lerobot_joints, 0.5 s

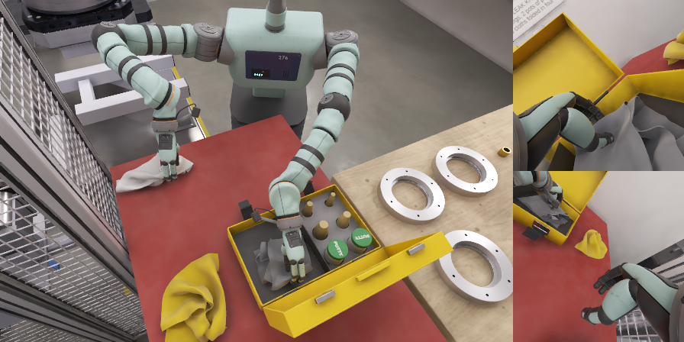R joints 106 83 -85 111 -123 72 -145, 559 -259 122, 0 0 -100, 100 5 0, 36, tips 13 15 105, 17 64 105, 3 63 105. L joints 105 14 -112 33 71 -54 110, 795 66 29, 43 4 -90, -84 -34 -42, 24, tips 13 -21 104, 18 -58 105, 3 -57 105. Torso joints 195. Base. Camera 1039 -32 792, -59 0 -81, -5 100 3
{"right_j1.pos": 105.7, "right_j2.pos": 83.5, "right_j3.pos": -85.2, "right_j4.pos": 111.1, "right_j5.pos": -122.6, "right_j6.pos": 72.2, "right_j7.pos": -145.3, "right_grip.pos": 45, "right_thumb_x.pos": 12.6, "right_thumb_y.pos": 15.2, "right_thumb_z.pos": 104.5, "right_index_x.pos": 17.3, "right_index_y.pos": 64.1, "right_index_z.pos": 105.4, "right_middle_x.pos": 3.0, "right_middle_y.pos": 63.3, "right_middle_z.pos": 105.0, "left_j1.pos": 104.7, "left_j2.pos": 14.3, "left_j3.pos": -111.6, "left_j4.pos": 33.3, "left_j5.pos": 70.9, "left_j6.pos": -54.0, "left_j7.pos": 110.4, "left_grip.pos": 30, "left_thumb_x.pos": 13.0, "left_thumb_y.pos": -21.3, "left_thumb_z.pos": 104.4, "left_index_x.pos": 17.6, "left_index_y.pos": -58.2, "left_index_z.pos": 105.0, "left_middle_x.pos": 3.4, "left_middle_y.pos": -57.2, "left_middle_z.pos": 105.1, "t1.pos": 194.6, "forward.pos": 0.0, "left.pos": 0.0, "turn_left.pos": 0.0}

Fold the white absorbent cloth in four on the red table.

{"right_j1.pos": 105.7, "right_j2.pos": 83.5, "right_j3.pos": -85.2, "right_j4.pos": 111.2, "right_j5.pos": -122.7, "right_j6.pos": 72.3, "right_j7.pos": -145.2, "right_grip.pos": 45, "right_thumb_x.pos": 12.5, "right_thumb_y.pos": 15.3, "right_thumb_z.pos": 104.5, "right_index_x.pos": 17.2, "right_index_y.pos": 64.1, "right_index_z.pos": 105.4, "right_middle_x.pos": 3.0, "right_middle_y.pos": 63.2, "right_middle_z.pos": 105.0, "left_j1.pos": 107.0, "left_j2.pos": 16.7, "left_j3.pos": -110.7, "left_j4.pos": 37.5, "left_j5.pos": 71.5, "left_j6.pos": -56.2, "left_j7.pos": 111.2, "left_grip.pos": 31, "left_thumb_x.pos": 12.9, "left_thumb_y.pos": -20.6, "left_thumb_z.pos": 104.5, "left_index_x.pos": 17.9, "left_index_y.pos": -58.1, "left_index_z.pos": 105.4, "left_middle_x.pos": 3.4, "left_middle_y.pos": -58.0, "left_middle_z.pos": 105.0, "t1.pos": 194.6, "forward.pos": -0.1, "left.pos": 0.0, "turn_left.pos": 0.0}
